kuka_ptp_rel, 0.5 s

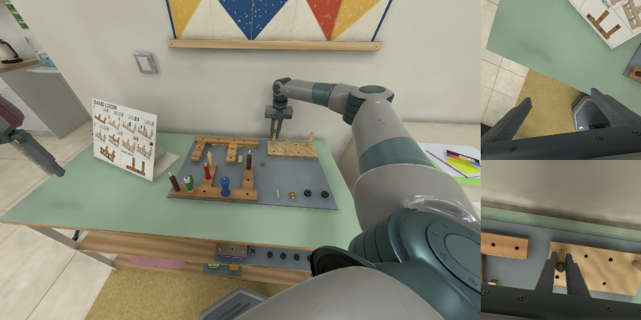R joints 93 54 -102 65 -84 82 -138, 682 -544 75, 0 0 -100, -54 -84 0, 19. L joints 108 49 -96 91 102 -97 43, 632 335 252, 0 0 -100, 0 -100 0, 128. Torso joints 653. Base. Head -28 43. Camera 126 -39 584, 64 -34 -69, -47 -88 0

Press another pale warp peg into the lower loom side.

R: PTP_REL {A1 5.28, A2 0.50, A3 1.26, A4 2.57, A5 0.20, A6 6.07, A7 2.12}
R: GRIP(0.0)
L: PTP_REL {A1 0.00, A2 0.04, A3 0.02, A4 0.05, A5 0.00, A6 0.00, A7 0.01}
